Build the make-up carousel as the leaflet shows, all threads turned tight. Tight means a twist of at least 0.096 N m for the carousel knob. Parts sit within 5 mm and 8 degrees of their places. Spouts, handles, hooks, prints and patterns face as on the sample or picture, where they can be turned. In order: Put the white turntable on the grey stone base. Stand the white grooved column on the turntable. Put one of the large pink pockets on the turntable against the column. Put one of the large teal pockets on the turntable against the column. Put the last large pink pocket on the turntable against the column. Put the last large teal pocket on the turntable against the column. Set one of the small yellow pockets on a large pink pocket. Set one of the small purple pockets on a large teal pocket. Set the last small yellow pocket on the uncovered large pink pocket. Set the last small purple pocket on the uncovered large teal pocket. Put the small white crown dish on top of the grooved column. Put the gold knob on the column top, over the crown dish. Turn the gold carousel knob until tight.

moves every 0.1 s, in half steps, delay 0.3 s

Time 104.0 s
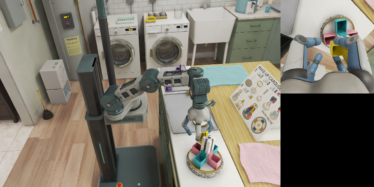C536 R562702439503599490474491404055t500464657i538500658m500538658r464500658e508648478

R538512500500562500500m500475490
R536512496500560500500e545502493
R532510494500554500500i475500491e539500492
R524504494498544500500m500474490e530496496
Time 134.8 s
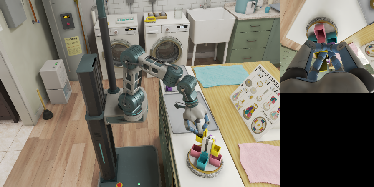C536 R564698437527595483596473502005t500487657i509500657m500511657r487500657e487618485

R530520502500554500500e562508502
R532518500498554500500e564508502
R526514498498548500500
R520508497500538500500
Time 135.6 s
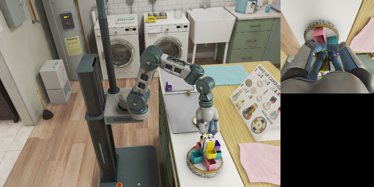C536 R575707438507595469571473434005t500488656i509500657m500511657r487500657e510621486

Rt500497500i503500500m500503500r497500500
Rt500495500i505500500m500505500r495500500
Rt500491500i510500500m500507500r493500499
Rt500494501i509500500m500506500r493500499
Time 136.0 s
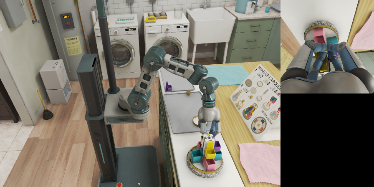C536 R576707438505595469565474429008t500486657i510500657m500513657r485500658e513621486

Rr497500500
Ri503500500m500502500
hold
Rm500501500
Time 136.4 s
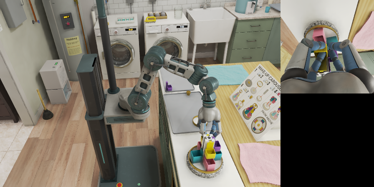C536 R576707438505595469565474429021t500479657i518500657m500519657r479500657e513621486

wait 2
R500492500
R500482500
R502472506
R503468516500498502500i499500500r501500500
R507468541500494504500t500504499i494500498m500495498r506500498
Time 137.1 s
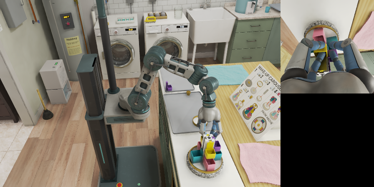C536 R576707438505595469566474429024t500478657i521500657m500521657r478500658e513621486

R512472567500488506500t500501500i499500500m500499500r501500500
R512478593501476510500t500504498i494500497m500493497r507500497
R511486609505464516500t500499501i501500501m500502501r499500501
R509494613507452520500t500503499i495500498m500496498r505500498
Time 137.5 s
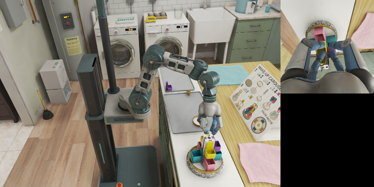C536 R577700442504595469567474431022t500479657i520500657m500521657r480500657e512620489

R505500615509442523500t500507497i490500495m500490495r511500495
R499502610510436525500t500499500i503500501m500502501r498500501
R497504606510430525500m500505503
R495506602512426525500
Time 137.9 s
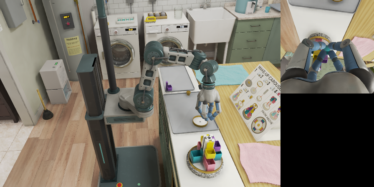C536 R579697464502596472585484450018t500481657i517500656m500518656r483500656e512619496

R492506600514424525500
R490508596517422523500t500500501i501500501
R490508592519420521500
R488508591519420521500r499500500
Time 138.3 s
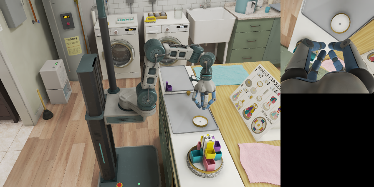C536 R579698488497598479600503498019t500481657i518500657m500518657r482500657e513618502

R484510589521420519500
R484510589523418518500e510504501
R482510587525418516500
R480512587525420512500
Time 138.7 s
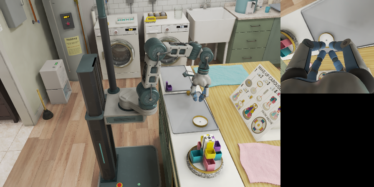C536 R576700508490599487582515555020t500481658i520500658m500519657r481500657e514618505

R480512589527420510500
R476514589529420510500
R474514589530422508500
R474516593530424506500
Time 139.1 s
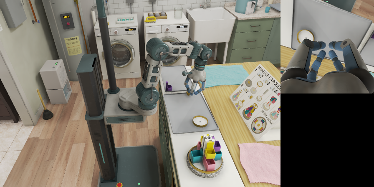C536 R572702528484599496533509594020t500481658i519500658m500519657r481500657e517619506

R472516596530426506500
R468518598532428504500
R463518602530432502500
R459520606528440500500
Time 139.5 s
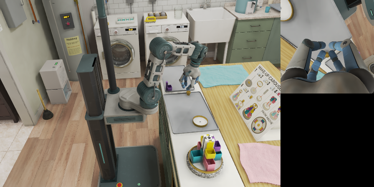C536 R566705547478598504474490596020t500481658i519500658m500519657r481500657e522620511

R457524607526448500500
R453526603522458499500
R454526595516470499500
R463524572510484499500
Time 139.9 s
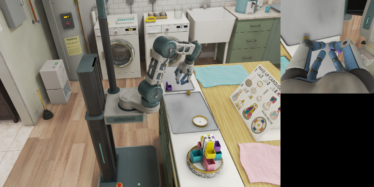C536 R558709570473596511431472567020t500481658i519500658m500519657r481500657e527622519

R477520549506494500500
R486514525
R493510514
R498506506
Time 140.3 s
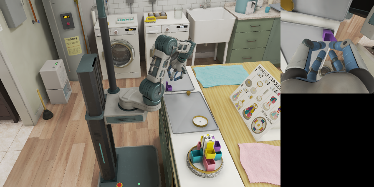C536 R549714589470594515417466545020t500481658i519500658m500519657r481500657e530624529

R500502502500500498500
R500500500
R500500498500500500500
hold
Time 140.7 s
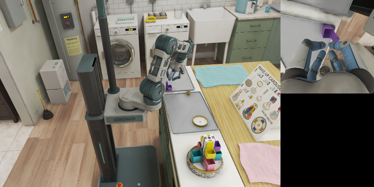C536 R547717593469594516417465544020t500481658i519500658m500519657r481500657e531624532

hold
R500506500
R500516500
R500532500
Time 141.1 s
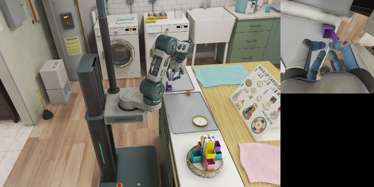C536 R547717593470594516417466544020t500481658i519500658m500519657r481500657e530624532

R500544500
R500546500e509518509
R500544500
R500536498
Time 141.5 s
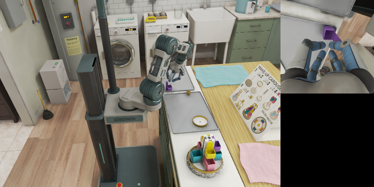C536 R547720593470594516417466544020t500481658i519500658m500519657r481500657e531625533

R500528500t500505500i495500500m500495500r504500500
R500520500
R500512500t500506500i495500500m500495500r505500500
Rt500506500i495500500m500495500r505500500
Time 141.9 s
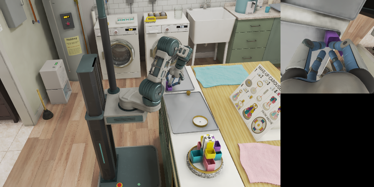C536 R547730593470594516417466544020t500481658i519500658m500519657r481500657e534629535

R498502500t500500499i500500499m500495500r505500500
Rt500499499i500500499m500500499r505500500
Rm500501499r505500500
Rr505500500
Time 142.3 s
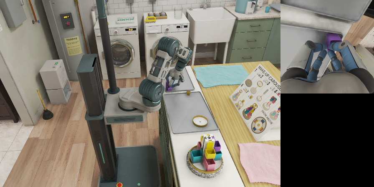C536 R547733593470594516417466544009t500487658i515500658m500515658r486500657e534629536

Rm500499499r502500499
Rt500505497i492500496m500491496r507500495
Rt500509495i486500492m500485492r514500491
R500498500t500509495i485500492m500484492r515500491
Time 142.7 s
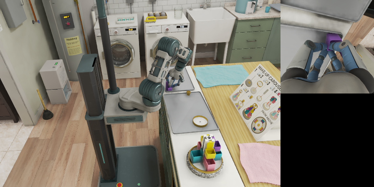C536 R547733593470594516417466544010t500486657i516500657m500515657r490500658e534629536

R500492500t500506497i488500494m500488494r511500494
R502484498
R503474492500502500500
R505464480
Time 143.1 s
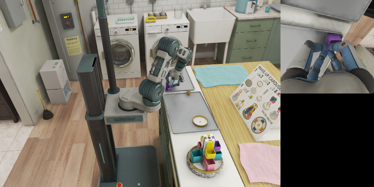C536 R547733593470594516417466544005t500488656i514500656m500512656r492500656e534629536

R513456455498506500500
R521450427494514500500
R522448405490524499500t500506497m500488493r512500493
R523452393486532499500t500507497i486500493m500486493r513500492
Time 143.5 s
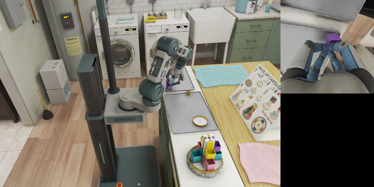C536 R547727591470594516417466545006t500488656i514500656m500512656r492500656e532627533

R523456389482542499500t500509496i484500491m500484491r515500491
R521460389480550499500i483500491m500483491r516500490
R517462389478556499500
R515464391478562497500
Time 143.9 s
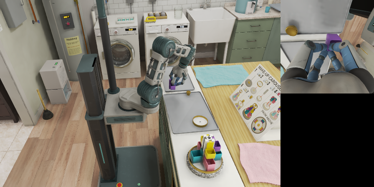C536 R552717572474595515426470560005t500488656i514500656m500512656r492500656e525622519

R513468395478566495500
R513470397478570493500
R511470398480572493500
R509470398483574491500
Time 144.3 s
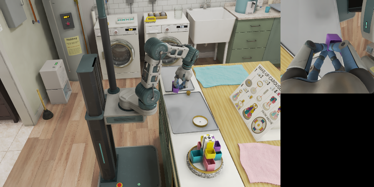C536 R556708549481598510457482588005t500488656i513500657m500512657r492500656e513619506

R507472398483576489500
R506474400485576489500
R506474402487578487500
R504476402489578485500e455500479
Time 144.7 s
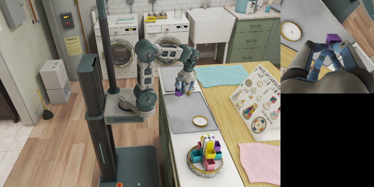C536 R558702526491599505507496600005t500488656i513500657m500512657r492500656e500617498

R500476400491578483500
R499476398493576484500
R500476400495576482500
R500478400495574482500
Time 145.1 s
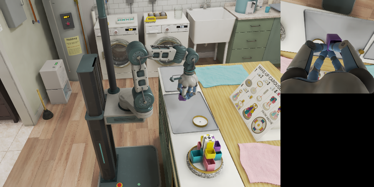C536 R560696502502600498566500575005t500488656i513500657m500512657r492500656e487617493

R495478395497572480500
R495478393501570480500
R493478391503568480500
R491480387503564480500
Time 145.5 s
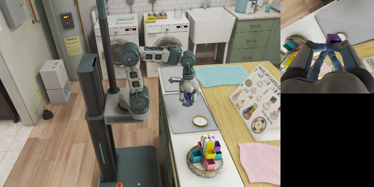C536 R560691483511599492593492535005t500488656i513500657m500512657r492500656e481618492

R489480385503558480500
R488480383505552480500
R488482379505544482500t500507496i485501491m500485491r514500491e508498472
R486486381503536486500t500506497i487501493m500487493r512500493
